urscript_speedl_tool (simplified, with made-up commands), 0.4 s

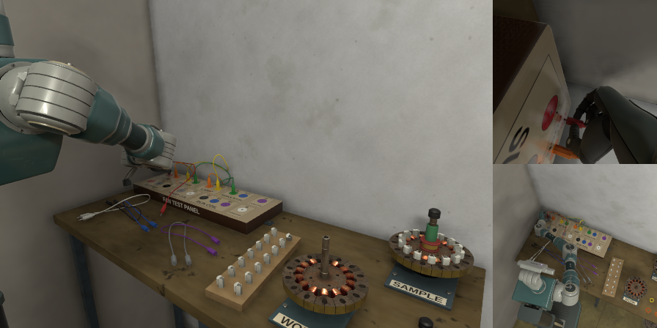R -330 380 1245, 76 51 41, -47 -3 88, 0, tips 17 36 106, 18 57 108, 6 45 64, -10 43 57, -22 42 52. Base. Camera 439, -1 28 96, 100 3 0

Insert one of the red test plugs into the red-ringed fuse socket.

speedl(in_tool([0.027, -0.007, 0.014, 0.00, 0.00, 0.00]), a=5)
rq_move(255)
set_thumb([0.000, 0.002, -0.002])
set_index([-0.001, -0.002, -0.002])
set_middle([0.000, 0.000, -0.003])
set_ring([0.000, 0.002, -0.002])
set_little([-0.001, 0.000, -0.003])
set_base([0.000, 0.000, 0.000])
